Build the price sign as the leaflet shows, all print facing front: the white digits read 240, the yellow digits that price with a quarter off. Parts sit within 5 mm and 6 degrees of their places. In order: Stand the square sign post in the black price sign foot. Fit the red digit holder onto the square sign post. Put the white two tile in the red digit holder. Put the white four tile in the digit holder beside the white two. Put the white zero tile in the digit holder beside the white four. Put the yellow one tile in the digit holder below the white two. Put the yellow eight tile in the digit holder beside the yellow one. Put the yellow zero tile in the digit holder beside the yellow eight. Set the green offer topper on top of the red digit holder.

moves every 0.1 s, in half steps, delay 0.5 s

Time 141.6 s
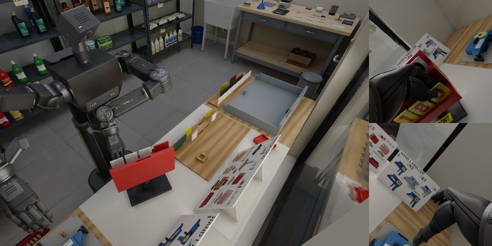C545 R410632305500600500578500437081t513490603i518589604m503590605r489590602l476588586e336597369 L432684379508598481456520587003t513468605i521453606m506453606r492464547l482465543e475633457

L589518577505482502500r500501505e538436571
L602534586499480498500r500501504l501501503e551464580
L605540589497480497500r500500503e558494581
L606544586496480495500l500500501e560510585
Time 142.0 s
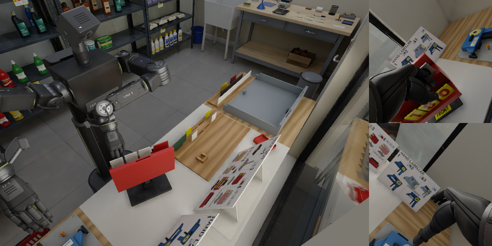C545 R410632305500600500578500437081t513490603i518589604m503590605r489590602l476588586e337597369 L432676380500600500455500589012t513473605i521448606m506448606r492464548l482466544e474624457

L608544585495480494500l500500501e557516589
L608542585494480492500e551518589
L608540585491482491500
L608542585491482491500
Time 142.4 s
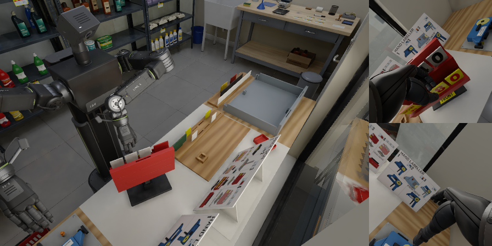C545 R410632305500600500578500437081t513490603i518589604m503590605r489590602l476588586e337597369 L444677390496600506448493585012t513473605i520448606m506448605r492467554l482467549e479614467

L609544583495480494500
L610546580499480498500
L609550578501480502500
L604550576502480504500
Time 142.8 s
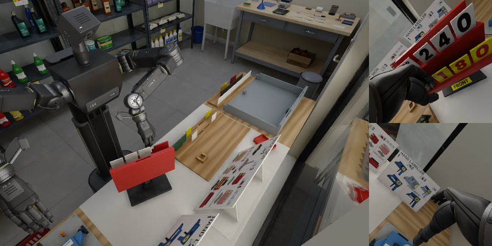C545 R410632305500600500578500438081t513490603i518589604m503590605r489590602l476588586e337597369 L462684404499600502439498579013t513473605i520448606m506448605r492466555l482467550e488615482

L588544566502482504500
L567538551503486503500
L541532532
L521530517
